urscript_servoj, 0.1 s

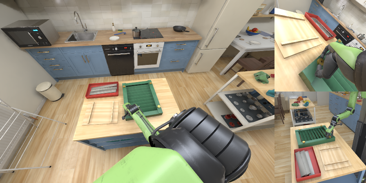R joints -4 3 95 -54 5, 466 -177 53, 0 0 -100, 100 -6 0, 15, tips 18 27 106, 19 69 108, 7 44 71, -10 41 64. Torso joints 920. Base. Head -35 52. Camera 112 -43 818, 51 -35 -79, -57 -82 0
servoj([-0.0684, 0.0466, 1.6560, -0.9423, 0.0791])
rq_move(216)
set_thumb([0.018, 0.027, 0.106])
set_index([0.019, 0.069, 0.108])
set_middle([0.007, 0.044, 0.071])
set_ring([-0.010, 0.041, 0.064])
set_torso([0.920])
set_base([0.000, 0.000, 0.0000])
set_head([-0.6093, 0.9061])

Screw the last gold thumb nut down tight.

servoj([-0.0685, 0.0479, 1.6561, -0.9427, 0.0798])
rq_move(226)
set_thumb([0.004, 0.029, 0.106])
set_index([0.031, 0.065, 0.108])
set_middle([0.007, 0.044, 0.070])
set_ring([-0.010, 0.041, 0.063])
set_base([0.000, 0.000, -0.0005])
set_head([-0.6082, 0.9060])
